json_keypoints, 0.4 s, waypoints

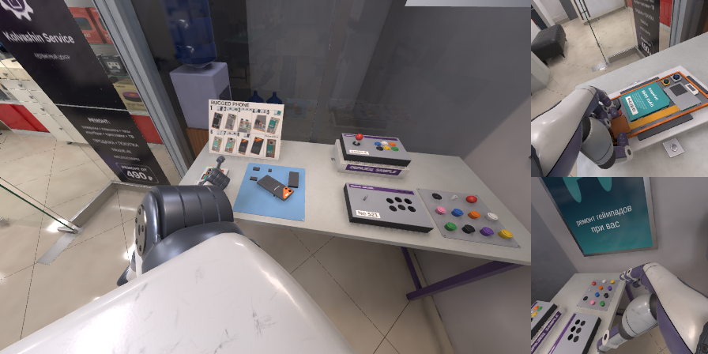R 529 -133 417, 58 58 -57, 73 -68 7, 96, tips 15 -12 123, 21 106 124, 4 106 125, -13 107 122, -28 104 102. L 155 655 25, 23 26 -94, 75 -66 0, 15, tips 17 -25 106, 17 -68 108, 7 -44 69, -10 -40 61, -21 -40 56. Base. Head 57 46. Camera 93 68 671, 37 58 -72, 84 -54 0
{"right": {"points": [458.5, -202.6, 485.2, 486.1, -94.2, 412.8, 571.1, -172.7, 420.5], "thumb": [14.9, -12.0, 123.1], "index": [21.1, 105.6, 124.2], "middle": [3.9, 106.3, 125.3], "ring": [-12.5, 106.7, 121.6], "little": [-28.2, 104.4, 102.2]}, "left": {"points": [127.3, 624.4, 137.9, 167.9, 643.6, 25.3, 141.2, 666.9, 25.2], "thumb": [17.4, -25.4, 106.5], "index": [17.3, -67.5, 107.7], "middle": [6.6, -44.0, 69.4], "ring": [-9.6, -40.0, 61.3], "little": [-20.9, -39.9, 55.5]}, "base": [0.0, 0.0, 0.000], "head": [1.002, 0.804]}

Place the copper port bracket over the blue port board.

{"right": {"points": [458.6, -202.6, 485.0, 486.2, -94.2, 412.6, 571.2, -172.8, 420.3]}, "left": {"points": [127.3, 624.4, 143.4, 162.2, 648.6, 30.7, 146.9, 662.0, 30.7], "thumb": [17.9, -29.1, 105.1], "index": [18.1, -62.5, 105.8], "middle": [6.6, -44.0, 64.6], "ring": [-9.6, -40.0, 58.3], "little": [-21.2, -40.7, 52.4]}}
